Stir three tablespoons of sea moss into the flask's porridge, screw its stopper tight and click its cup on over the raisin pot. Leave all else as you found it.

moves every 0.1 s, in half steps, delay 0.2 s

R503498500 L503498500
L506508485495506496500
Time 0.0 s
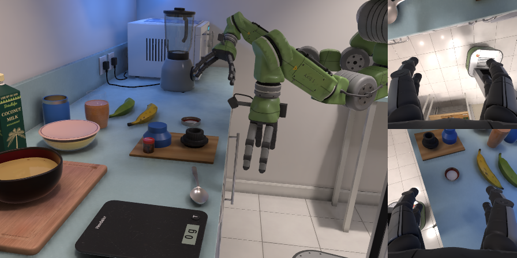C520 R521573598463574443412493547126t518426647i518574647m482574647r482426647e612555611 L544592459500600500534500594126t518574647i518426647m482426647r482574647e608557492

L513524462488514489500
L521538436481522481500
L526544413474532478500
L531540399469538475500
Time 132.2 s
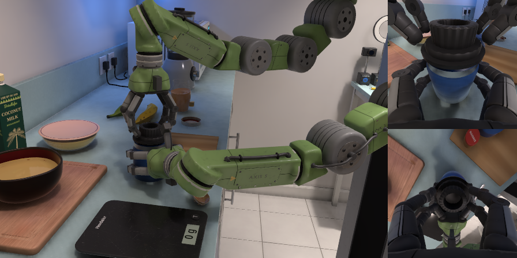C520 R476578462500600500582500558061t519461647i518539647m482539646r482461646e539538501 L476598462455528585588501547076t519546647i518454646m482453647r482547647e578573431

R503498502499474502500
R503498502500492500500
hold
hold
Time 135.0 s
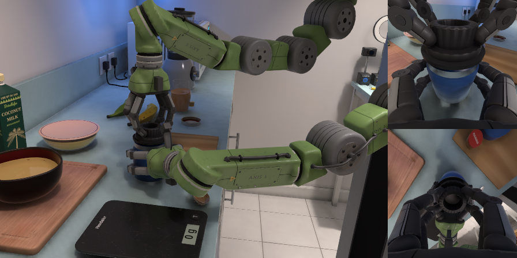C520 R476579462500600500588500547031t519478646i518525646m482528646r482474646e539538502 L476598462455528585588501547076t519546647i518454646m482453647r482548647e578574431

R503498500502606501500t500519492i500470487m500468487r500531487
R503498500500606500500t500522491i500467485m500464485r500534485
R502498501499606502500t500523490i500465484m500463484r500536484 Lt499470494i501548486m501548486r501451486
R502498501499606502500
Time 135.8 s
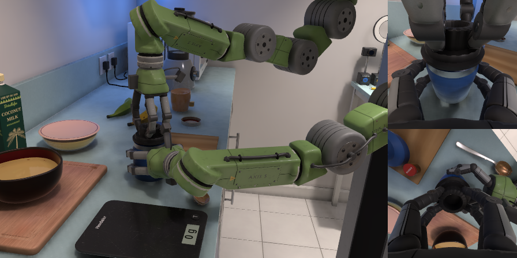C520 R476579462500600500535500406031t520478646i518525646m482527646r482474646e541529503 L476598462455528585588500547076t518545646i518454646m482453647r482547646e578573431

R500498503500606500500e496500499
R500498503500606500500e497500500
R500498503502606501500e496498499
R499498504502606501500e497498500
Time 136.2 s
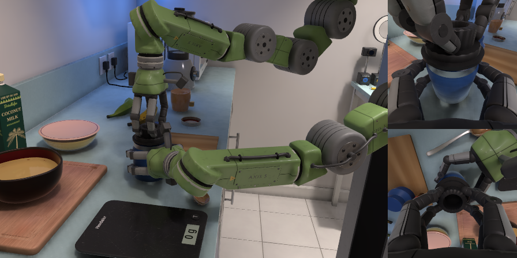C520 R476579462500600500466500406031t519478646i518525646m482527646r482474646e541529503 L476598462455528585588500547076t518546646i518454646m482453647r482547646e578573431

R499498504500606500500i501467485m501465485r501535485e496498499
R499498504500606500500e494498501
R499498504500606500500e497500500
R501498506500604503500e497500500
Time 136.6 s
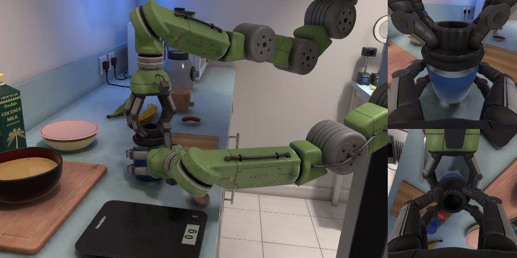C520 R476579462500600500405501469031t519478646i518524646m482527646r482474646e541529502 L476598462455528585588500547076t518546646i518454646m482453647r482547646e578573431

R500498507502606501500e497498500
R500498507500606500500e494500501
R500498507500606500500e497498500
R501496506502606501500e499498502
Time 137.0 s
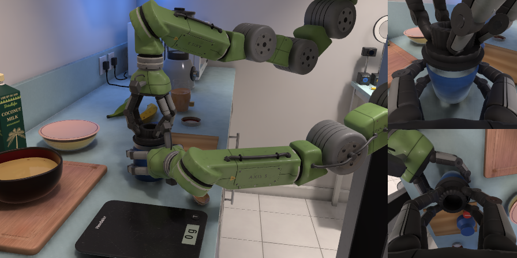C520 R476579462500600500407500538031t519478646i518524646m482527646r482474646e541529502 L476598462455528585588500547076t518546646i518454646m482453647r482547646e578573431

R503498507502598501500
R503496507499562502500
R503496507
hold
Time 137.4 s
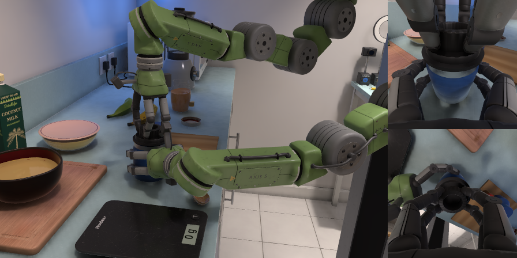C520 R476579462500600500457500590031t519478646i518524646m482527646r482474646e541528502 L476598462455528585589501547076t518546646i518454646m482453647r482547646e578574431

hold
Rt499511496i501482494m501481494r501519494
Rt500499500i500499500m500499500r500501500
Ri500501500m500501500r500499500
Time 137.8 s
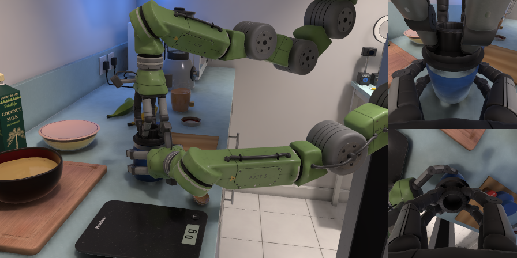C520 R476579462500600500461500592031t519478646i518525646m482527646r482474646e541528503 L476598462455528585588501547076t518546646i518454646m482453647r482547646e578574431

Rt500499500i500502500m500502500
Ri500502500m500502500r500500499
Rt500499500i500503500m500502500r500499500
Rt500492500i500508500m500507500r500494500
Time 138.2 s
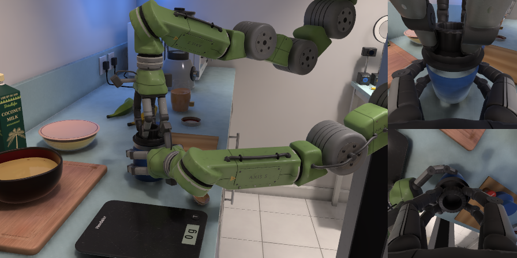C520 R476579462500600500460500592037t519474646i518527646m482530646r482470646e541528503 L476598462455528585588501547076t518546646i518454646m482453647r482547646e578574431

Rt499490500m500505500r500493500
Ri500505500m500502500r500495500
Rt499498500i500501500r500499500
Rt500501500r500502500
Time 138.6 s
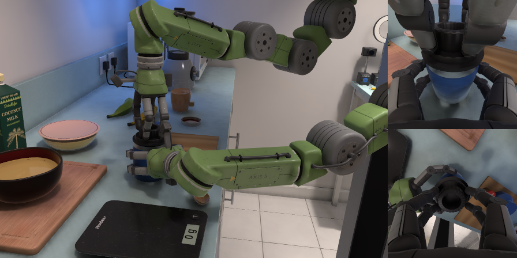C520 R475579462500600500460500592052t519466646i518533646m482534646r482465646e541528503 L476598462455528585588500547076t518546646i518454646m482453647r482547646e578574431

Rr500502500
R503498502500476500500e494508495 Le496496499
R503498502500432500500
R503498502500404500500
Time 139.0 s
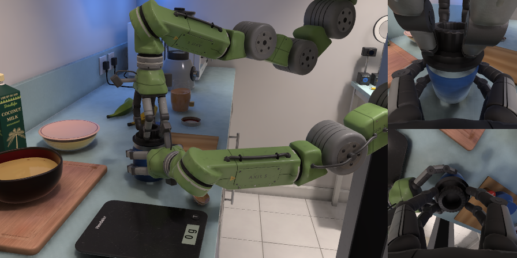C520 R476579462500600500458500591052t519466646i518534646m482534646r482466646e541528503 L476598462455528585588500547076t518546646i518454646m482453647r482547646e578574431

R503500502500396500500e491522496 Le496496499
R504498501500394500500
R503498502500392500500
R503498502500392500500
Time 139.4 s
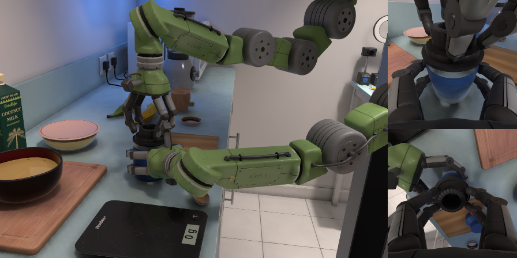C520 R476579462500600500409500541052t519466646i518534646m482534646r482466646e540532502 L476598462455528585588500547076t518546646i518454646m482453647r482547646e578573431

R503498502500394500500e492520497 Le496496499
R503498502500394500500
R503498502500394500500
R503498502500394500500
